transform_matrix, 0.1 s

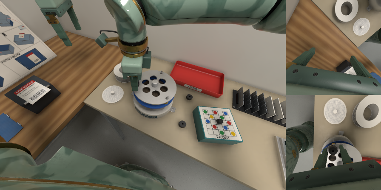R 427 116 132, -1 1 -100, 97 23 -1, 37. L 528 403 205, 0 0 -100, -94 -35 0, 110. Base. Head 17 56. Camera 205 21 407, 54 17 -83, 30 -95 0
right matrix: -0.232 0.973 -0.011 0.427 0.973 0.232 0.009 0.116 0.011 -0.008 -1.000 0.132; gripper: 0.037
left matrix: 0.351 -0.936 0.004 0.528 -0.936 -0.351 -0.003 0.403 0.005 -0.003 -1.000 0.205; gripper: 0.110
base: 0.000 0.000 0.000
head: 0.302 0.972

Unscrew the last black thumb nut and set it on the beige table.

right matrix: 0.261 0.965 -0.006 0.426 0.965 -0.261 0.013 0.116 0.011 -0.009 -1.000 0.132
left matrix: 0.351 -0.936 0.004 0.528 -0.936 -0.351 -0.003 0.403 0.005 -0.003 -1.000 0.206
